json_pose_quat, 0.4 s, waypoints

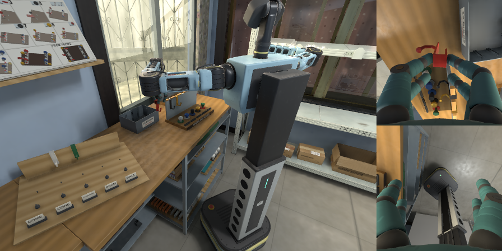R 347 -300 271, 0 0 -100, -68 -73 0, 112, tips 19 -66 131, 19 66 131, -19 66 131, -19 -66 131. L 445 380 212, 0 1 -100, 95 31 0, 15, tips 18 17 130, 19 -14 132, -19 -23 131, -19 23 131. Base. Camera -597 695 676, 77 -38 -52, -44 -90 0
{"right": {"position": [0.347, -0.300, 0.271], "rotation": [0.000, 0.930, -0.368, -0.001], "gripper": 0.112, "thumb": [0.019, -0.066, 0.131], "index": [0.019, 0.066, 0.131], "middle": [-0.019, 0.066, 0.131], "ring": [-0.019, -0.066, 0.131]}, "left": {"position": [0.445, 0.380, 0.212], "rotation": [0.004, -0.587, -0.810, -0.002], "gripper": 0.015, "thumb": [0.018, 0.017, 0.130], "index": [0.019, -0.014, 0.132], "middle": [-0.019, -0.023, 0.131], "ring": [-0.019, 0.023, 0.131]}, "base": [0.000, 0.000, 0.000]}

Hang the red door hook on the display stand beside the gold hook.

{"right": {"position": [0.347, -0.301, 0.271]}, "left": {"position": [0.504, 0.237, 0.231], "rotation": [-0.001, -0.557, -0.831, -0.002], "gripper": 0.001, "thumb": [0.018, 0.012, 0.128], "index": [0.019, -0.006, 0.130], "middle": [-0.019, -0.024, 0.131]}}
